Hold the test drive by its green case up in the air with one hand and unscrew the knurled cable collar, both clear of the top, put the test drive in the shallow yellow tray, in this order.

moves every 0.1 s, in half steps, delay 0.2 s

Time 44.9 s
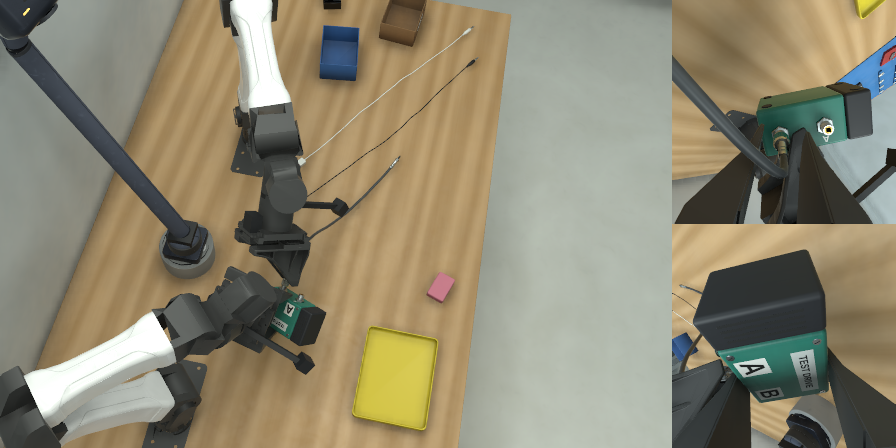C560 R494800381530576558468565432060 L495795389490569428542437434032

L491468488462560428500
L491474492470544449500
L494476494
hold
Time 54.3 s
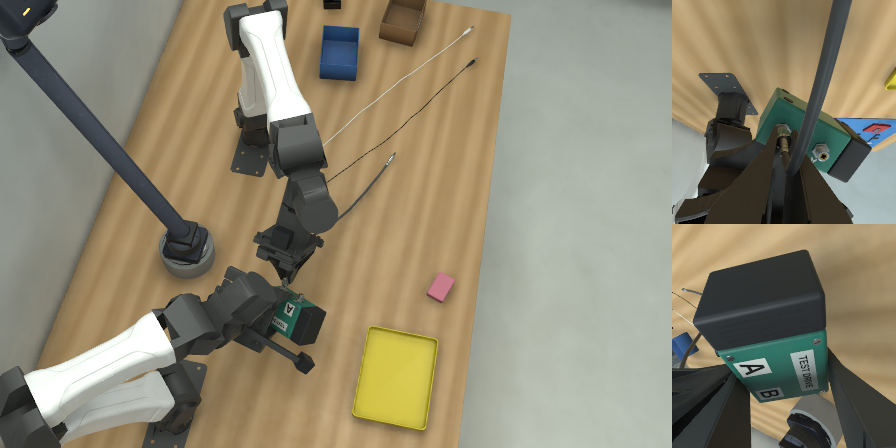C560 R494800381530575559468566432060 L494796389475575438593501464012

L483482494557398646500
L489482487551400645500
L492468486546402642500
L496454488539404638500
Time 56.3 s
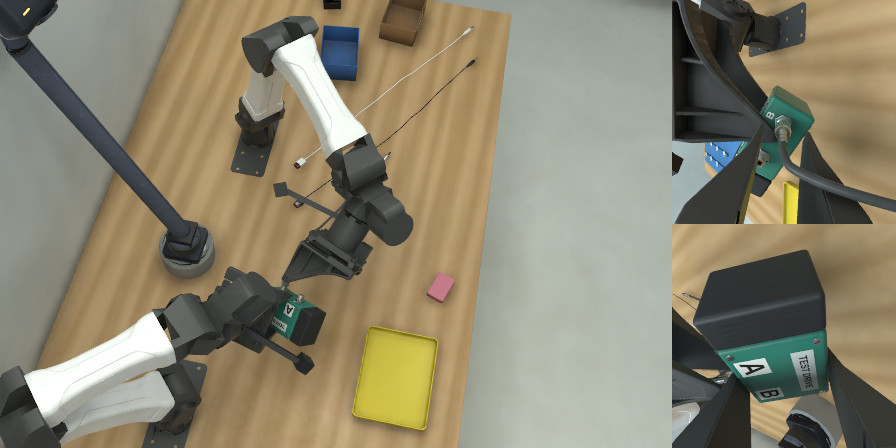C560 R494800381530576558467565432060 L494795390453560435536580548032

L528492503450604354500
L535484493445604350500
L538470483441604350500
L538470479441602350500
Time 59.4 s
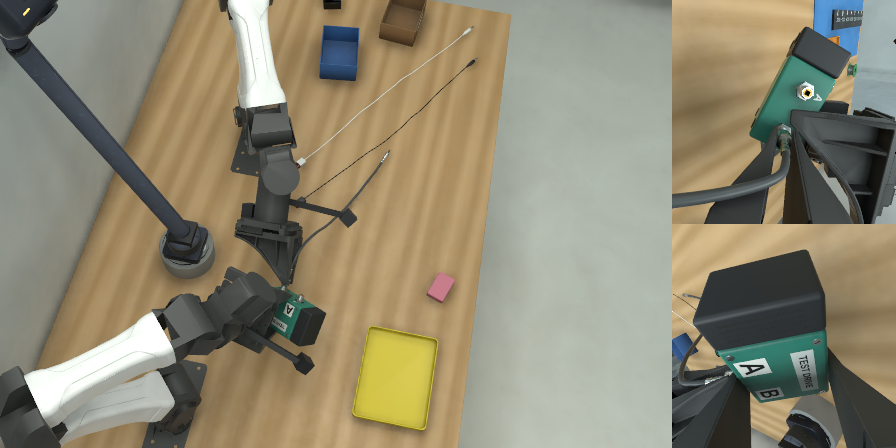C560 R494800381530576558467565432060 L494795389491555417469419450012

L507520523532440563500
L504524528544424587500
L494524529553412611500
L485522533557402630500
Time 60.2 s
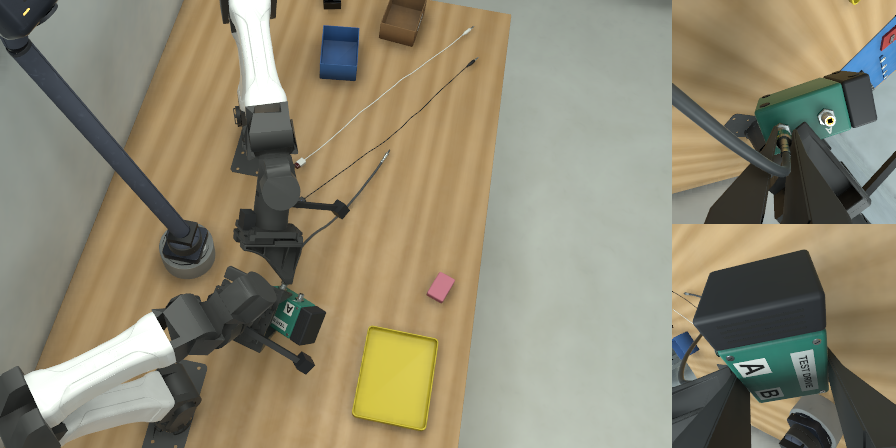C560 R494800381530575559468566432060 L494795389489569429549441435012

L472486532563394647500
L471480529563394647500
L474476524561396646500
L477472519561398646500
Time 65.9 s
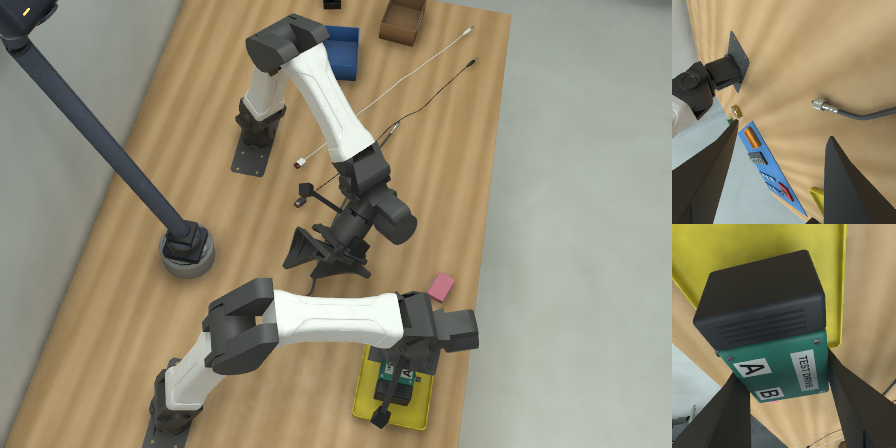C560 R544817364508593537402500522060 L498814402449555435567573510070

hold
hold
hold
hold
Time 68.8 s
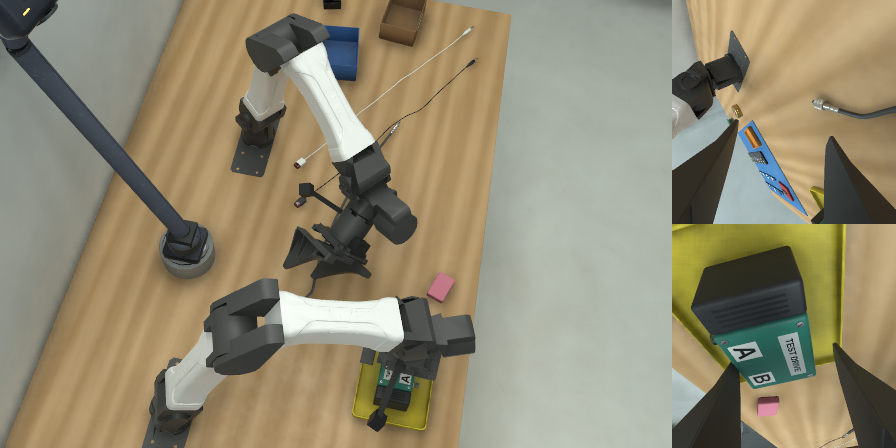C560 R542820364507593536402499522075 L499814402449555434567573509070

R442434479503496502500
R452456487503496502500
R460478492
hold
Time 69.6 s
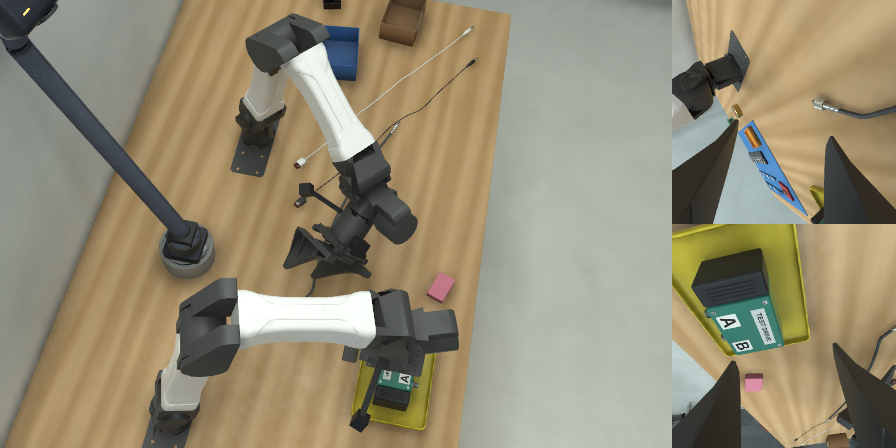C560 R535808361508593537402501520075 L499814402449555434567573509070

hold
hold
hold
hold
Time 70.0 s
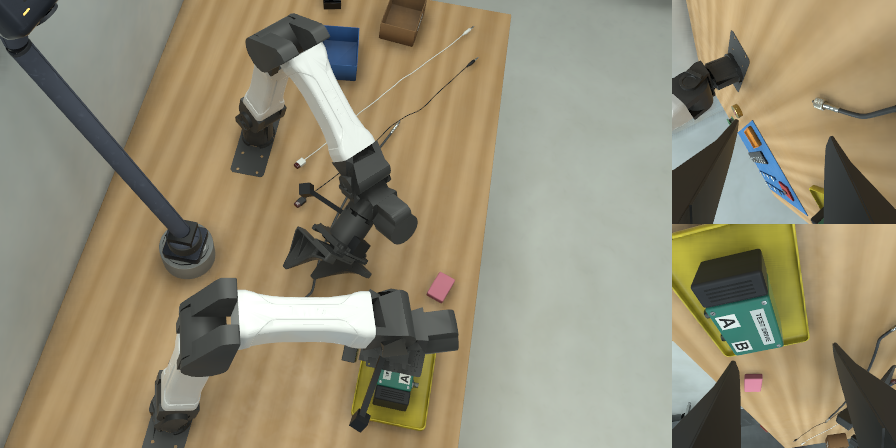C560 R535808361508593537402501520075 L499814402449555434567573509070

hold
hold
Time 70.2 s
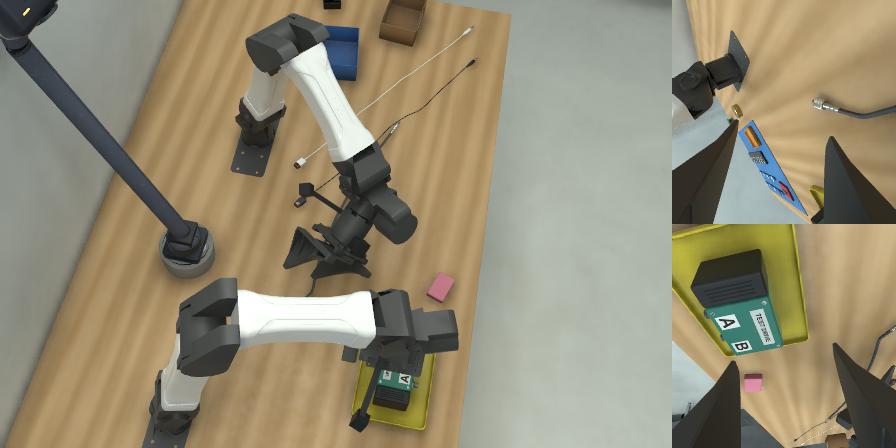C560 R535808361508593537402501520075 L499814402449555434567573509070

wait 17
R485490498
done
